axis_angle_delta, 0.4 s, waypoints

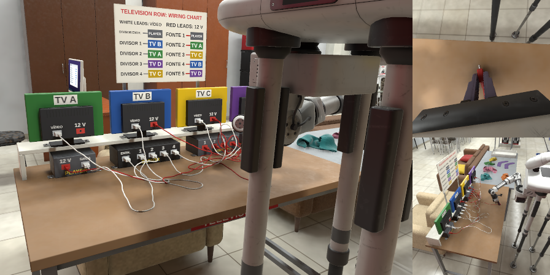R 460 -176 20, -46 -14 -87, -30 95 0, 12. Base. Camera -395 611 467, 82 -52 -25, -53 -85 3

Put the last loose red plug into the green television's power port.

position: 2.5 4.2 5.6; rotation: 0.00 -0.04 -1.00 15.8; gripper: 0.0
base: 0.0 0.0 0.0
